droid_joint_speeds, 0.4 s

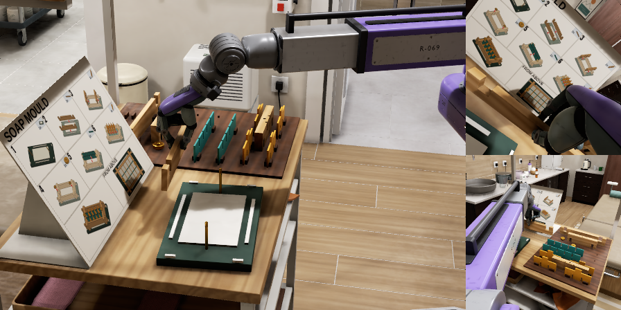R joints -7 90 146 -15 -58 25, 779 59 117, -3 0 -100, 97 -25 -3, 8, tips 15 36 123, 22 59 121, 4 59 121, -9 31 78, -18 32 70. Torso joints 699. Base. Camera 841 1564 851, -11 -89 -45, -99 12 1

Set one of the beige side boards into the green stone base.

[-0.35, -0.03, 0.055, -0.14, -0.10, 0.35, 1.00, 0.000, 0.000, 0.000, 0.000, 0.000, 0.000, 0.000, 0.000, 0.000, 0.000, 0.000, 0.000, 0.000, 0.000, 0.000, 0.000, 0.000, 0.000, 0.000]
